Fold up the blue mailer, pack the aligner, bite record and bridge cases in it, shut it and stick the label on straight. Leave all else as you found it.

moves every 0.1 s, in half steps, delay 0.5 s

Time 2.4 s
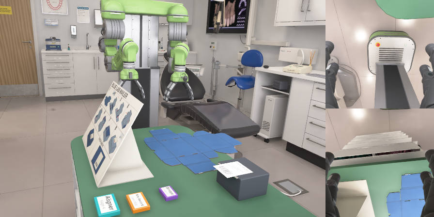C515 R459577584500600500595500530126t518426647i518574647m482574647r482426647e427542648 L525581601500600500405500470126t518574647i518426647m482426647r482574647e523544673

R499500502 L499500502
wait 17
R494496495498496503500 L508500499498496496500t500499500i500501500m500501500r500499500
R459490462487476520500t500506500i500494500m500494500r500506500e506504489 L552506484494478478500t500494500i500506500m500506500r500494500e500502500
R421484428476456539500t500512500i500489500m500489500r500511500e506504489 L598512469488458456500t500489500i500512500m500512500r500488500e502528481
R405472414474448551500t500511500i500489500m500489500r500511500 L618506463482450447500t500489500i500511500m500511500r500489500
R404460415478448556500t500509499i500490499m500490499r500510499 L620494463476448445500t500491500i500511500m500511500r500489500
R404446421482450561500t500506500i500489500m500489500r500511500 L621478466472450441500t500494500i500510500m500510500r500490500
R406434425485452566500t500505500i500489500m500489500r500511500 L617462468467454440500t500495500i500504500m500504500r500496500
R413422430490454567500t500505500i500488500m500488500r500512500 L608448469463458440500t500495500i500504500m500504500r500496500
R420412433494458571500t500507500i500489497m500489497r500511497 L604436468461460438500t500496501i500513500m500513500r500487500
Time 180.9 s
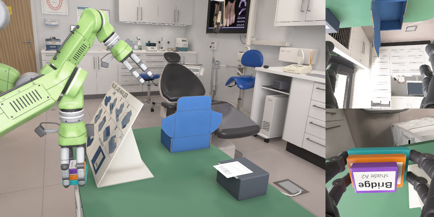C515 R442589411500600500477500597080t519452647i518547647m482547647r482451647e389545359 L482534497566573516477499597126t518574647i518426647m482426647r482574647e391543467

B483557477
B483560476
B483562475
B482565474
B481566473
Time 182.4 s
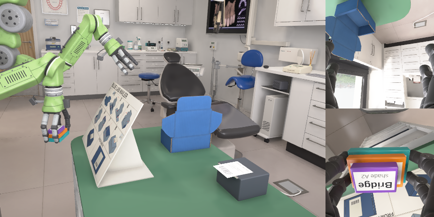C515 R403589482500600500505500600080t519452647i518547647m482547647r482451647e337545448 L464534554568573497505500600126t518574647i518426647m482426647r482574647e368543551

B484554478
B485551479
B486547481
B488543483
B489539485
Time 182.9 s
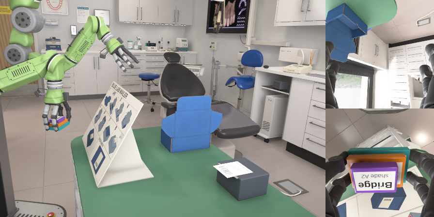C515 R394589510500600500515500599080t519452647i518547647m482547647r482451647e325545481 L462534576567573490514500599126t518574647i518426647m482426647r482574647e366543581

B490535486
B491530488
B492525490
B494519492
B496514494
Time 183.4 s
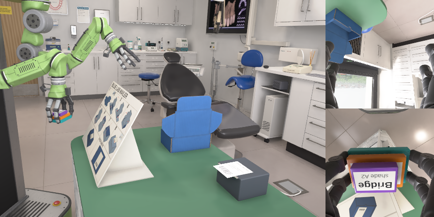C515 R388589531500600500522500598080t519452647i518547647m482547647r482451647e318545507 L461534592567573485522500598126t518574647i518426647m482426647r482574647e366543603

B498508497
B499503499
B501503498
B503507494
B506513490
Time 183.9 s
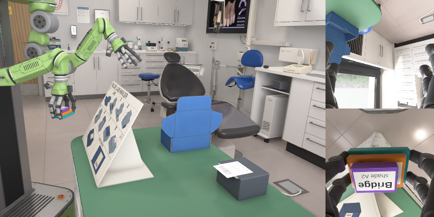C515 R386589543500600500526500597080t519452647i518547647m482547647r482451647e316545520 L462534601566573483525500597126t518574647i518426647m482426647r482574647e367543614

B508519486
B511525481
B513529477
B515534474
B518538471
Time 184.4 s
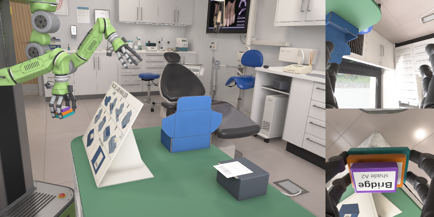C515 R387589544500600501527500596080t519452647i518547647m482547647r482451647e317545523 L463534600566573482527499596126t518574647i518426647m482426647r482574647e370543617

B520543467
B522546464
B524550461
B525554458
B526556456
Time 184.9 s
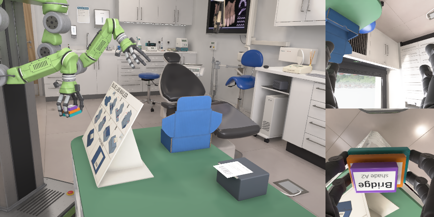C515 R395589551500600500535500594080t519452647i518547647m482547647r482451647e324545537 L476534601564573477535499594126t518574647i518426647m482426647r482574647e385543625

B528559454
B530561453
B531563451
B531564450
B531564449
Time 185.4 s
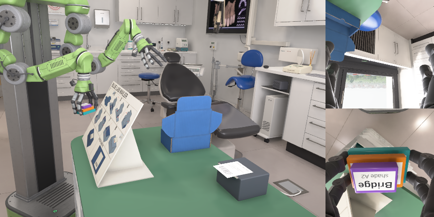C515 R411589561500600500549500587080t519452647i518547647m482547647r482451647e339545558 L498534599560573468548500588126t518574647i518426647m482426647r482574647e413543636

B532566448
B532566449
B532565449
B531563450
B530562451
